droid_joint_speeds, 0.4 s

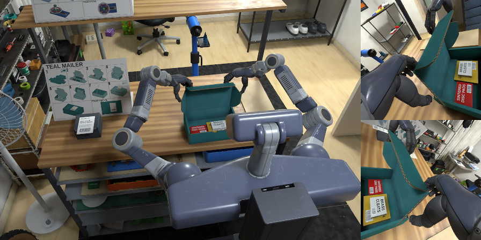R joints 33 90 -57 61 101 -78 -20, 614 -122 1067, -2 26 -96, 63 75 19, 64, tips 15 7 124, 21 86 125, 4 87 125, -13 87 122, -28 89 109. L joints 33 92 -62 58 107 -76 -24, 618 115 1066, -3 -27 -96, -61 77 -19, 64, tips 15 -7 124, 21 -86 125, 4 -86 125, -12 -87 122, -28 -89 109. Torso joints 482. Base. Camera -402 283 1926, 70 -10 -71, -16 -99 -2

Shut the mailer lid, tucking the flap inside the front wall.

[0.05, -0.04, 0.00, 0.12, -0.03, 0.08, 0.10, 0.45, 0.000, 0.026, 0.000, 0.000, -0.021, 0.000, 0.000, -0.019, 0.000, 0.000, -0.019, 0.000, 0.000, -0.020, 0.000, 0.05, -0.02, -0.01, 0.11, -0.03, 0.07, 0.10, 0.44, 0.000, -0.020, 0.000, 0.000, 0.023, 0.000, 0.000, 0.020, 0.000, 0.000, 0.020, 0.000, 0.000, 0.017, 0.000, 0.000, 0.000, 0.000, 0.000]
